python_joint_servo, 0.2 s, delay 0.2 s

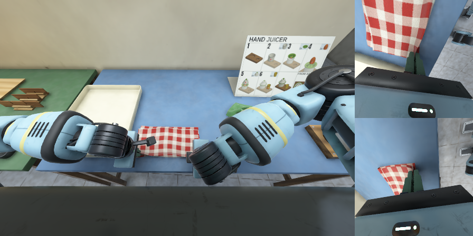R joints 117 20 -114 137 -127 87 35, 344 -76 29, 38 -2 -93, -93 3 -38, 3. L joints 102 46 -97 139 57 -87 4, 354 161 27, 21 -1 -98, -98 1 -21, 3. Torso joints 399. Base. Head 0 54. Camera 190 0 494, 59 0 -81, 0 -100 0
right.servo_j([2.034, 0.349, -1.988, 2.390, -2.218, 1.517, 0.604])
right.gripper.move(0.003)
left.servo_j([1.782, 0.801, -1.695, 2.429, 1.002, -1.517, 0.077])
left.gripper.move(0.003)
torso.move(0.399)
base.move(0.000, 0.000, 0.000)
head.move(0.001, 0.942)

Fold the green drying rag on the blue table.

right.gripper.move(0.040)
left.gripper.move(0.041)
head.move(-0.001, 0.941)
